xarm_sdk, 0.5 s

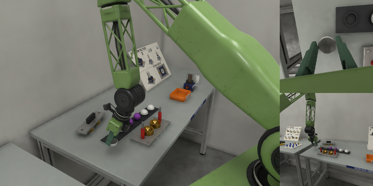R 637 166 57, 32 22 -92, 56 -83 0, 43. Camera -52 465 611, 77 -49 -41, -54 -84 0
arm.set_servo_cartesian([637.2, 165.7, 57.4, -179.9, -22.8, 33.8])
arm.set_gripper_position(350)

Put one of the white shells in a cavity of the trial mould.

arm.set_servo_cartesian([687.3, 60.2, 82.3, -180.1, -22.4, 34.5])
arm.set_gripper_position(338)
